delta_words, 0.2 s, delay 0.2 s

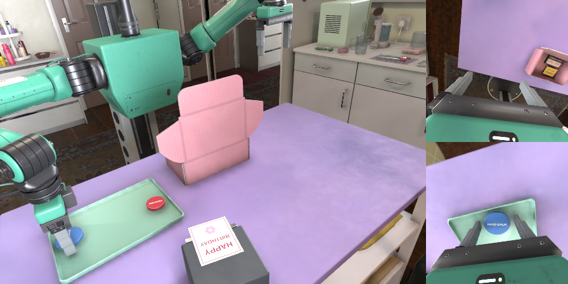R -362 457 431, 1 100 0, -52 1 86, 75. L 177 192 906, 0 100 0, -77 0 -64, 110. Base. Camera 1276, -4 49 87, 100 8 0

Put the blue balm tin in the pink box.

R close 20 L right 0 B500500500
